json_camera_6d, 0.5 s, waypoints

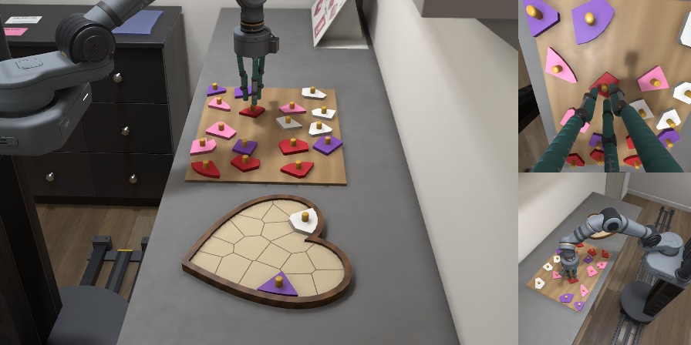R -18 -214 1671, 0 83 56, 74 -38 56, 27. Base. Camera 1622, 0 -83 -56
{"arm": {"position": [-0.018, -0.214, 1.671], "rotation": [-0.675, -0.410, 0.613, 0.738, -0.376, 0.561], "gripper": 0.027}, "base": [0.000, 0.000, 0.000]}

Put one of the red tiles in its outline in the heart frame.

{"arm": {"position": [-0.018, -0.213, 1.676], "rotation": [-0.675, -0.414, 0.610, 0.737, -0.381, 0.558], "gripper": 0.027}, "base": [0.000, 0.000, 0.000]}
